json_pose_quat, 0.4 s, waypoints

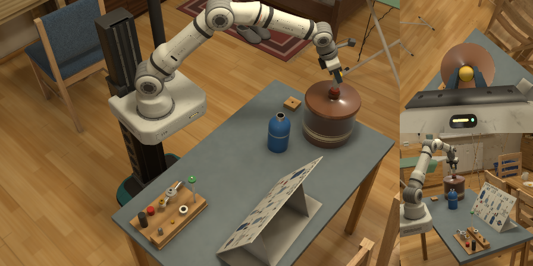R 538 558 320, 25 33 -91, 79 -61 0, 32. Base. Camera 1260 -625 1467, -55 39 -74, 63 77 -6
{"arm": {"position": [0.538, 0.558, 0.320], "rotation": [0.093, -0.877, -0.432, -0.189], "gripper": 0.032}, "base": [0.000, 0.000, 0.000]}

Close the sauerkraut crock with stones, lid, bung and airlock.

{"arm": {"position": [0.538, 0.558, 0.312], "gripper": 0.000}}
